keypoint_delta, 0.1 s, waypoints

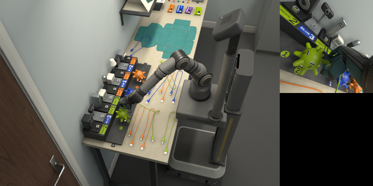R -186 1395 1047, 5 99 10, -85 -1 53, 4, tips 13 27 90, 15 50 93, 5 38 52. Base. Camera 1491, -5 77 64, 100 7 0

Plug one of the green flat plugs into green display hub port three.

R502498501495499505502499499t501509496i501489494m500500500 B500500500
